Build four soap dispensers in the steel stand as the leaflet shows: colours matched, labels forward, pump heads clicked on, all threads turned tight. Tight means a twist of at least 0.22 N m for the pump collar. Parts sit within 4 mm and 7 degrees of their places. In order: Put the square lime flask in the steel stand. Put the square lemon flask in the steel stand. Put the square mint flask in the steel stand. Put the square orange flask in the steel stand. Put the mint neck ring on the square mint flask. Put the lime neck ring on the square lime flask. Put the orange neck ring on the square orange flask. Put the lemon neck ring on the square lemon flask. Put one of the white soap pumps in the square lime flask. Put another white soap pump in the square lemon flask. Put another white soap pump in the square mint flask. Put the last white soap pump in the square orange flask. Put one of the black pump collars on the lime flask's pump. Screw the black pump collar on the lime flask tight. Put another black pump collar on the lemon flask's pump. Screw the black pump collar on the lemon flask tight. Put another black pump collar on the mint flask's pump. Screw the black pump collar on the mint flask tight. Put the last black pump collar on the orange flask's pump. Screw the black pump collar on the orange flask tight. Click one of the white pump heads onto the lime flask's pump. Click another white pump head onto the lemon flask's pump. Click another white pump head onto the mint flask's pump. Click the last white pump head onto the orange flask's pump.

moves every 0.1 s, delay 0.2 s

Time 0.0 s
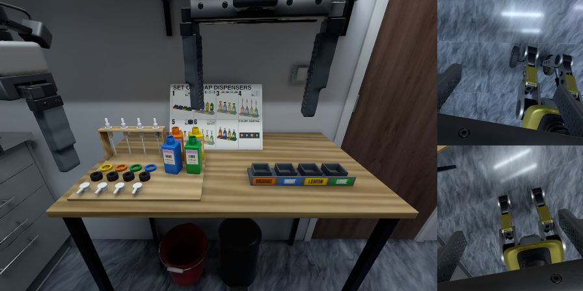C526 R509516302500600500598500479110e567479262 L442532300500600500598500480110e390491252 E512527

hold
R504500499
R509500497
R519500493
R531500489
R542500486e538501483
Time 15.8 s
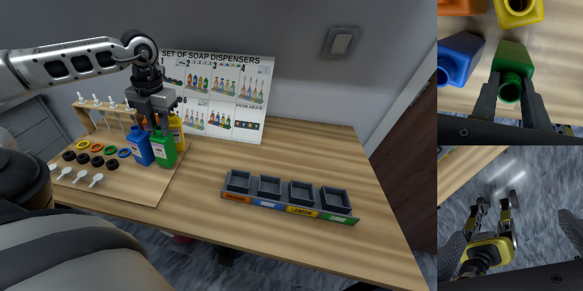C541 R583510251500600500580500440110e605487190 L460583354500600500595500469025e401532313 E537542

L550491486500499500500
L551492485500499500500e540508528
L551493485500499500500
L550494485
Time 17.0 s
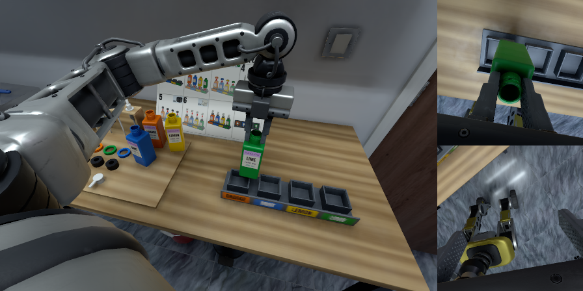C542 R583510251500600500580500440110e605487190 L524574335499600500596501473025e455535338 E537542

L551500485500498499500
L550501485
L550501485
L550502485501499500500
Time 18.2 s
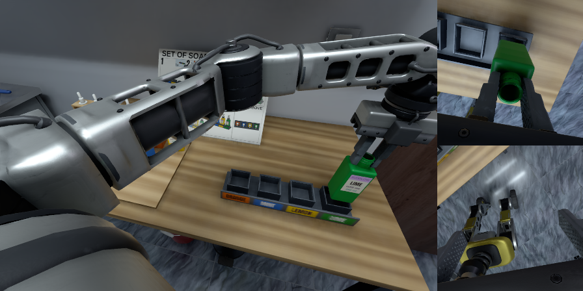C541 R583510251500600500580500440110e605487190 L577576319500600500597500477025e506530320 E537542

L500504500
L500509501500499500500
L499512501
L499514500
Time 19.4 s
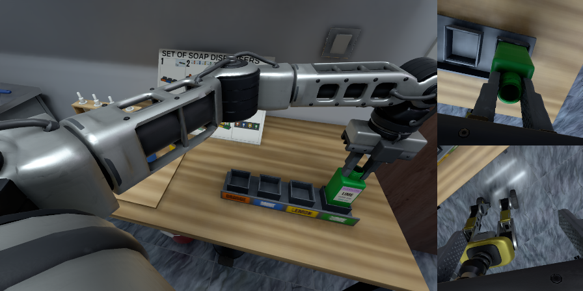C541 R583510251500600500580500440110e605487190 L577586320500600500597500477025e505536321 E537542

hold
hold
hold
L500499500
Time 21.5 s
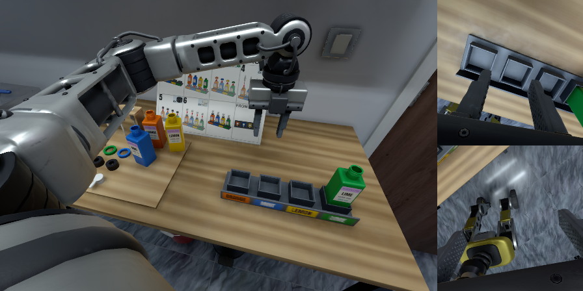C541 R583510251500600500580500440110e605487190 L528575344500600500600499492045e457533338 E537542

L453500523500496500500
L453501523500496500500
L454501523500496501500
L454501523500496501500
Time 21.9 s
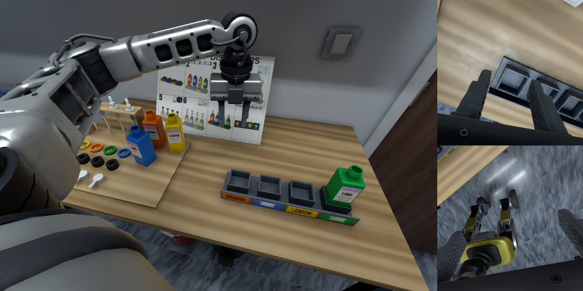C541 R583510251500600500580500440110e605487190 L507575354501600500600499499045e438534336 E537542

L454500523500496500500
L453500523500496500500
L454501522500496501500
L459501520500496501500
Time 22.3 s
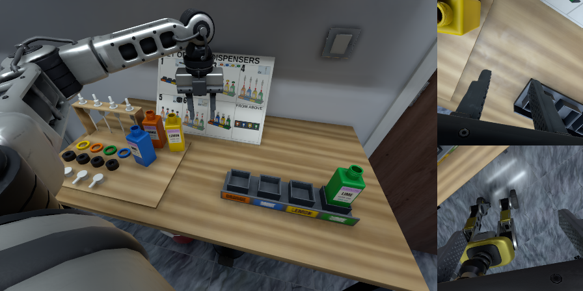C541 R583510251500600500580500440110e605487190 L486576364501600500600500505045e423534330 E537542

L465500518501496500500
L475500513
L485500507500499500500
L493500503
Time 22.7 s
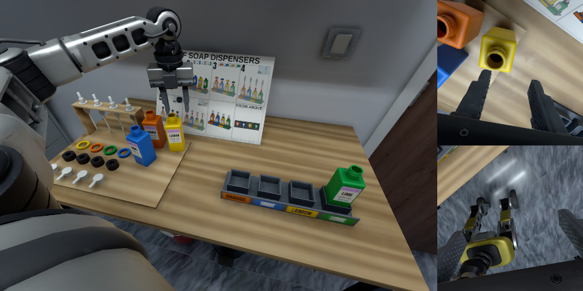C541 R583510251500600500580500440110e605487190 L468576373500600500599500511045e415533325 E537542

L498500501
hold
hold
L501506500
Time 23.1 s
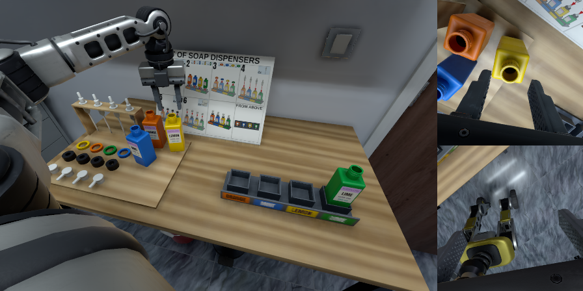C541 R583510251500600500580500440110e605487190 L463576375500600500599500512045e414533324 E537542

L501512499
L500518499
L499520500
L499518500
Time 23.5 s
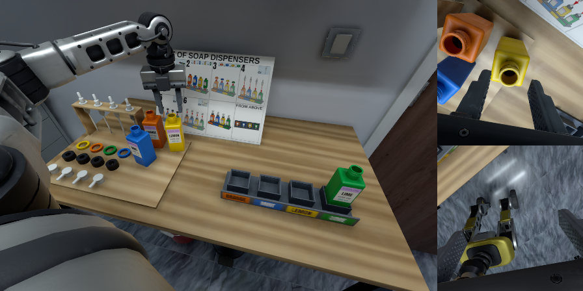C541 R583510251500600500580500440110e605487190 L464579375500600500599500512045e413534324 E537542

L500514499
L500508500
hold
L500500500
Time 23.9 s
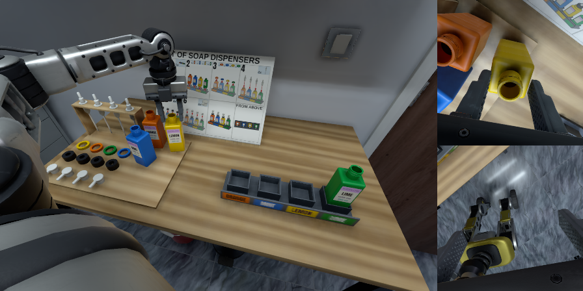C541 R583510251500600500580500440110e605487190 L463587374500600500599500512045e413535323 E537542

L501500500500500500469
hold
hold
hold
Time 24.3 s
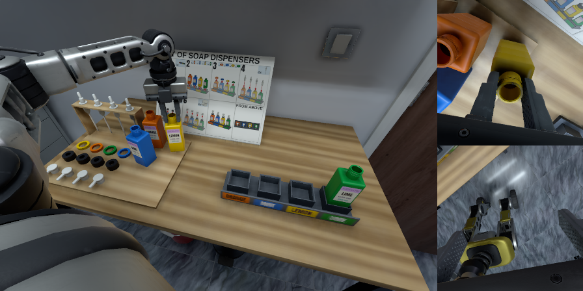C541 R583510251500600500580500440110e605487190 L463587375500600500599500512026e413535323 E537542

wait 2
L500494500
L502488499
L509484495
L518483490500502500500
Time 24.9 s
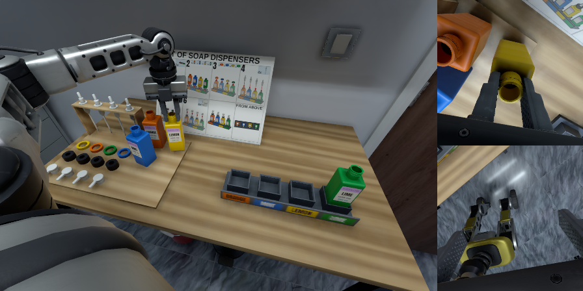C541 R583510251500600500580500440110e605487190 L464585375500600500599500512025e413535323 E537542

L529485484500504501500
L538490479500504500500e515496511
L542493477500504500500
L544492476500505500500
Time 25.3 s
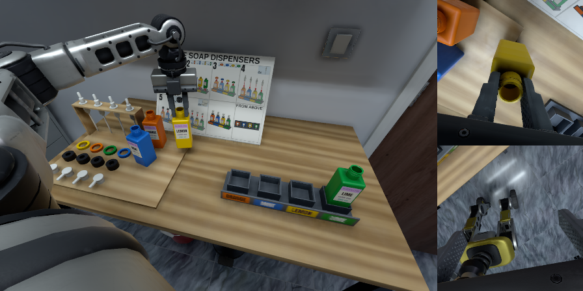C541 R583510251500600500580500440110e605487190 L474579369500600500600500508025e416534326 E537542

L544493476500505500500
L544493476500505500500
L544494476499505499500
L544495475499505499500
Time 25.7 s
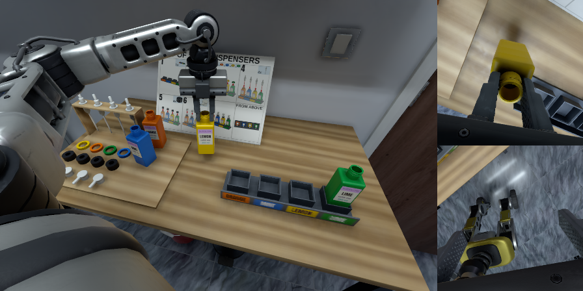C541 R583510251500600500580500440110e605487190 L491576360499600501600501502025e426534331 E537542

L545497475500505500500
L545499476500505500500e539496508
L544500476500505500500
L544500476500505499500
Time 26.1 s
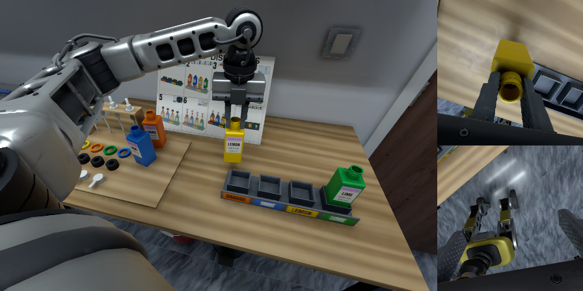C541 R583510251500600500580500440110e605487190 L511574349500600500600500494025e441534337 E537542

L544501476500505499500
L545501476500504500500
L545501476500504500500
L543502476500505499500
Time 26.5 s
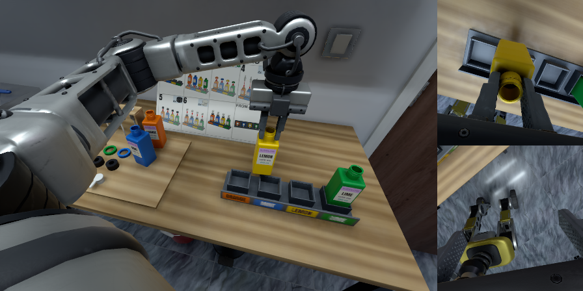C541 R583510251500600500580500440110e605487190 L530574338500600500599500486025e460533338 E537542

L538503478500505499500
L533503482500504500500
L523502488
L514501493500501499500
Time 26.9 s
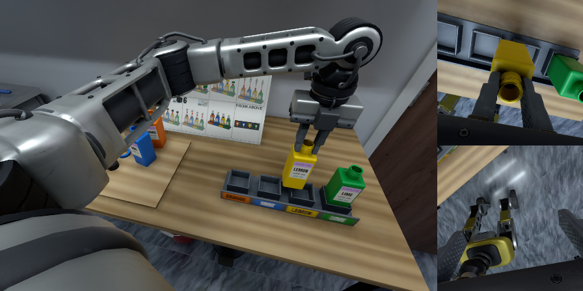C541 R583510251500600500580500440110e605487190 L551575327500600500598500479025e479532335 E537542

L506500496500501499500
hold
L500500500
hold
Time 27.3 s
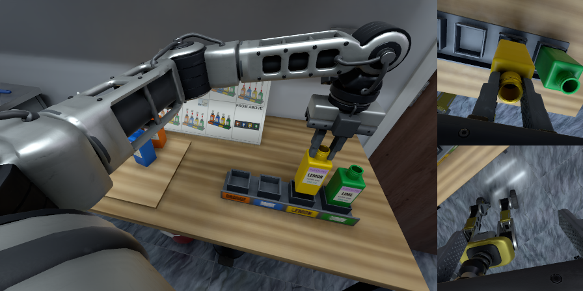C541 R583510251500600500580500440110e605487190 L556575324500600500597500477025e486532333 E537542

L500501500
L500504500
L500508501
L500512501
L500515500
L500515500
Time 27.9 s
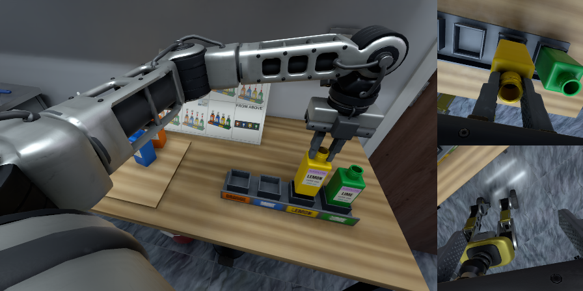C541 R583510251500600500580500440110e605487190 L556577324500600500597500477025e486533333 E537542

L500514500
L500513500
L500510500
L500505500
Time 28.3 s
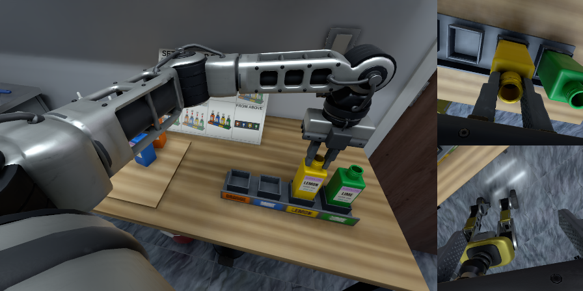C541 R583510251500600500580500440110e605487190 L556584325500600500597500477025e485536333 E537542

hold
hold
L500501500500500500520
hold
hold
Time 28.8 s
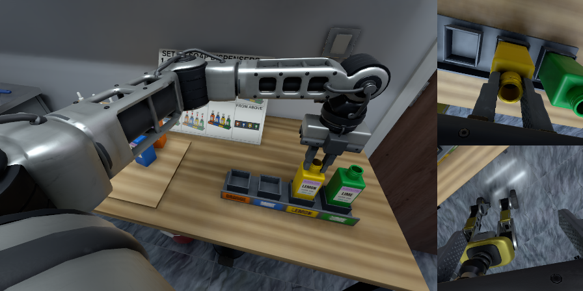C541 R583510251500600500580500440110e605487190 L557586325500600500597500477025e485538333 E537542

hold
L500496500
L500490500
L498482501
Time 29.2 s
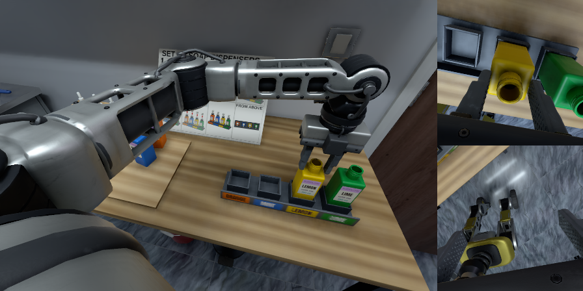C541 R583510251500600500580500440110e605487190 L556587325500600500597500477045e485538333 E537542

L494474502
L484475505
L470485509
L459494512
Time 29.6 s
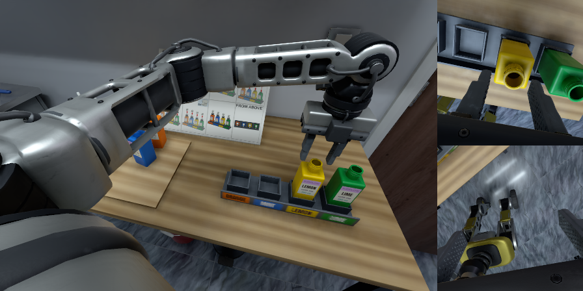C541 R583510251500600500580500440110e605487190 L554578325500600500597500477045e484534333 E537542

L452499514
L449500515
L448500515
L448501516
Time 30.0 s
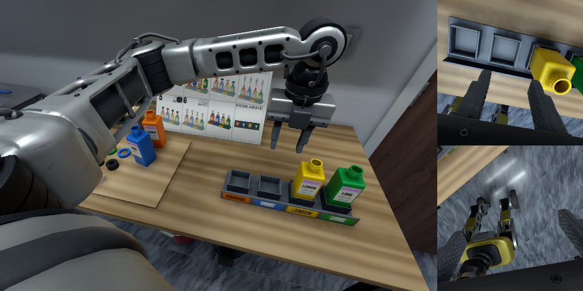C541 R583510251500600500580500440110e605487190 L536575331500600500597500477045e468533338 E537542

L448501516
L448501515
L448501515
L448500516
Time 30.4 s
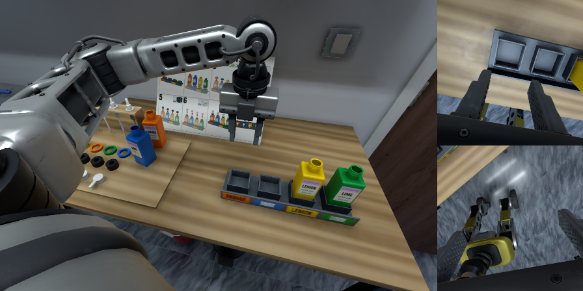C541 R583510251500600500580500440110e605487190 L515575337501600500597499477045e444534337 E537542

L448500516
L448501515
L448501515
L449500516
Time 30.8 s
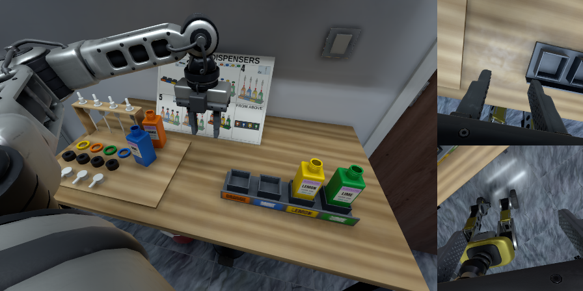C541 R583510251500600500580500440110e605487190 L489575344500600500597500477045e422534329 E537542

L449500516
L448501515
L448501515
L451500515
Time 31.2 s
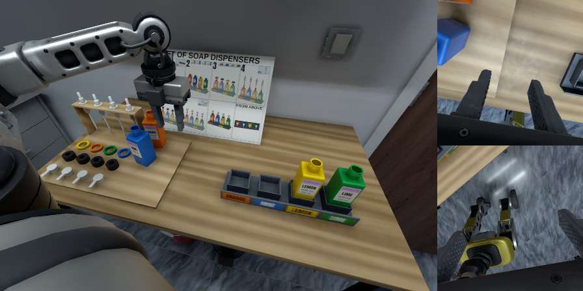C541 R583510251500600500580500440110e605487190 L466576351500600500597500477045e406532317 E537542

L456500514
L465501510
L477501506e493502492
L488500504
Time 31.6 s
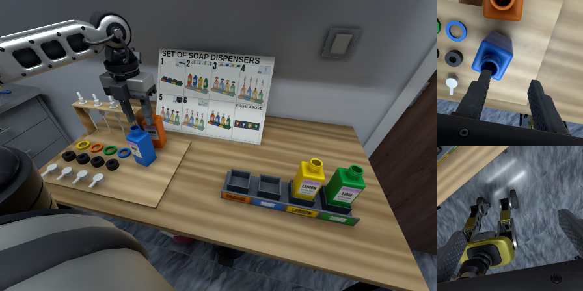C541 R583510251500600500580500440110e605487190 L447576356500600500597500477045e396530306 E537542

L495499502
hold
hold
hold
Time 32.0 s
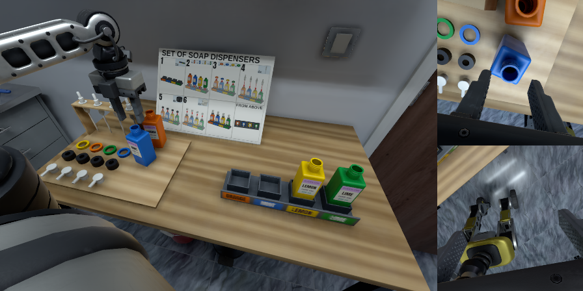C541 R583510251500600500580500440110e605487190 L440576358500600500597500477045e394530303 E537542

L501506500
L501513500
L500518500
L500521500
L500519500
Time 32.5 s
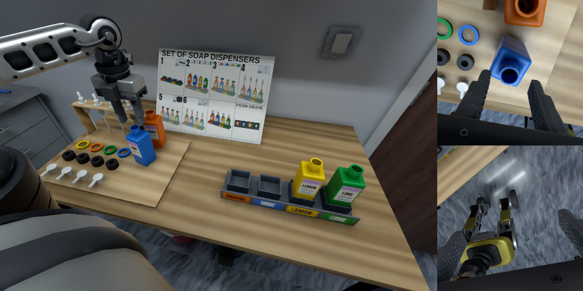C541 R583510251500600500580500440110e605487190 L440578358500600500597500477045e394530303 E537542

L500514500
L500507500
hold
hold
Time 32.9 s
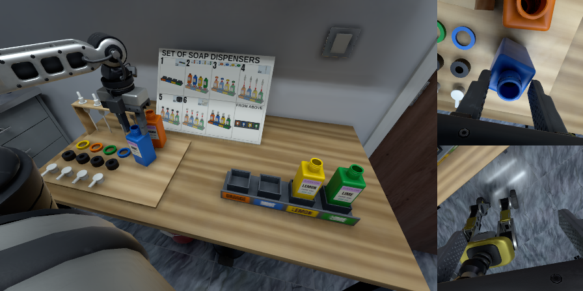C541 R583510251500600500580500440110e605486190 L440586358500600500597500477045e394530303 E537542

L500500500500500500469
hold
hold
hold
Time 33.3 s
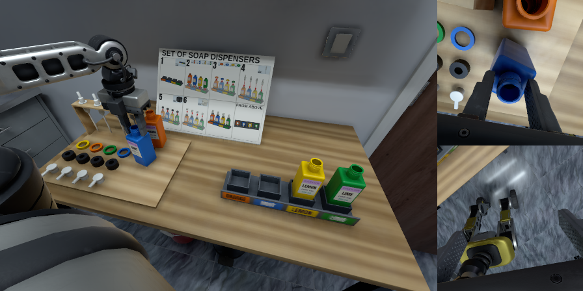C541 R583510251500600500580500440110e605487190 L440587358500600500597500477025e394530303 E537542

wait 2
L500494500
L503488499
L512484496500499500500
L522483493500498500500
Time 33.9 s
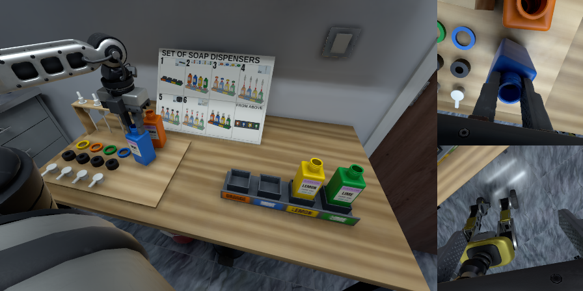C541 R583510251500600500580500440110e605486190 L440585358500600500597500477025e394530303 E537542

L534487490500497500500
L545491487500497500500
L549493485500497500500
L550494484500496500500
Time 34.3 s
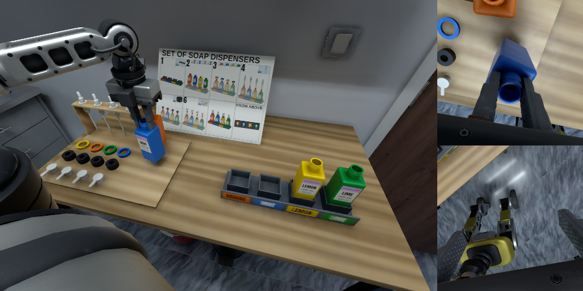C541 R583510251500600500580500440110e605487190 L452579355500600500598500481025e397531307 E537542

L550494484500496499500e528503529
L550494485500497499500e531501529
L550494485500496500500e536500528
L551495484500496500500e540500527
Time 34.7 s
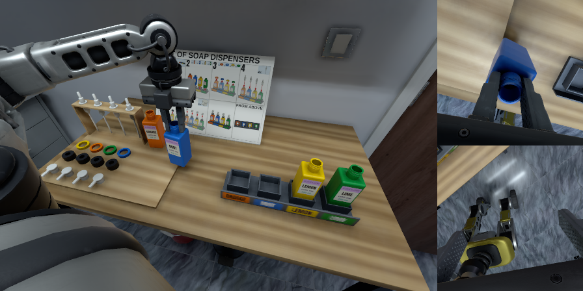C541 R583510251500600500580500440110e605487190 L475576348500600500599500486025e407533319 E537542

L551496484499496499500
L550497484500496499500
L550498485500497500500
L550500485500497500500
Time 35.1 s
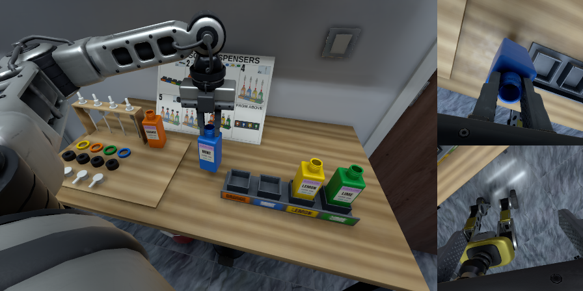C541 R583510251500600500580500440110e605487190 L495574342500600500600500491025e425533331 E537542

L550501484500496499500
L550502484500496499500
L545503486500497500500
L539503488500498500500
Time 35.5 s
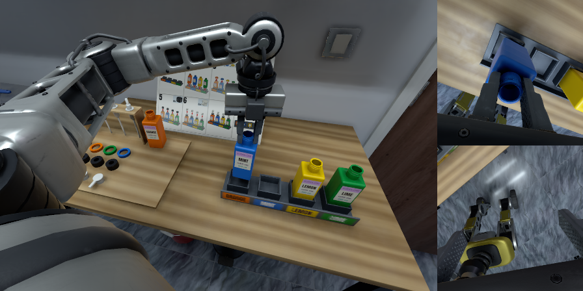C541 R583510251500600500580500440110e605487190 L517574335500600500600500497025e447534337 E537542

L527502492501498499500
L516502495
L507501498
L502500499
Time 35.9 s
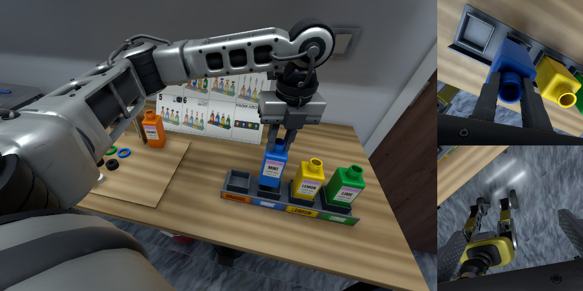C541 R583510251500600500580500440110e605487190 L534575330499600500600501501025e464534338 E537542

hold
hold
L500504501499499500500
L499509501499498500500e499502500
L499513501e498503500
